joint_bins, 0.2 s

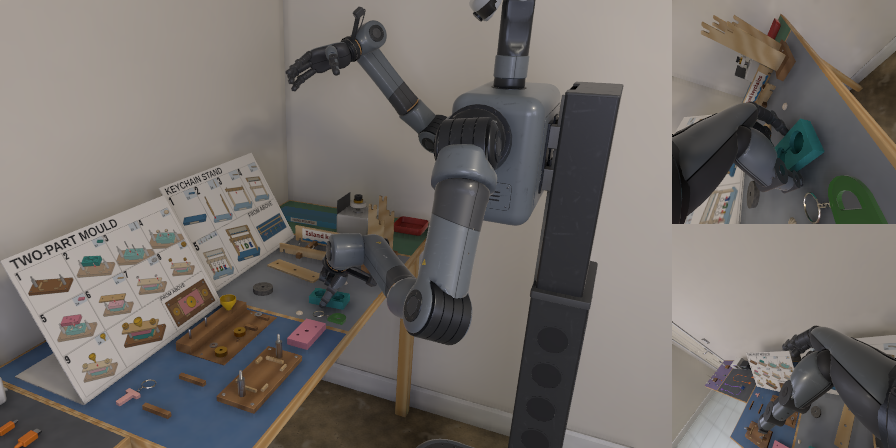R joints 48 40 -2 100 -94 79 -120, 527 -44 543, -21 88 -42, 98 18 -12, 96, tips 17 -13 122, 29 106 124, 6 107 125, -18 107 121. L joints -8 40 -43 124 20 -42 -32, 418 84 22, 42 5 -91, -25 97 -6, 40, tips 17 -8 124, 27 -85 125, 6 -44 75, -13 -40 67. Torso joints 723. Camera -160 1156 682, 43 -83 -36, -89 -46 1

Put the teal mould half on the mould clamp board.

128 128 128 128 128 128 128 255 128 128 128 128 128 128 128 128 128 128 128 128 128 128 128 128 128 128 128 86 128 124 128 128 133 128 128 128 128 128 128 128 128
